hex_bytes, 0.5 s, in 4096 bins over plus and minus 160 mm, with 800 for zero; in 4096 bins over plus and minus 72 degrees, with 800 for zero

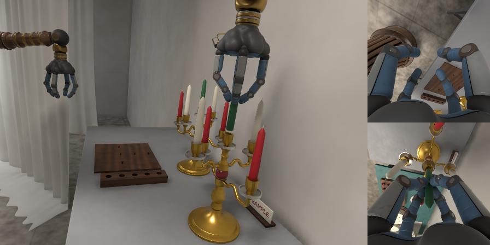R 148 62 612, 0 100 0, 98 0 -19, 13, tips 0 -15 178, 16 0 179, 0 18 178, -16 0 178. L -630 209 1193, 0 100 0, -5 0 100, 59, tips 0 40 179, 39 0 179, 0 -39 179, -39 0 179. Camera 468, 3 24 97, 99 -11 0

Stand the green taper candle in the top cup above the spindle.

80D7D08B07E27F07FFFF7800800800800800800800800800800800800801800800800800800B24800800800800800800800800800800800800
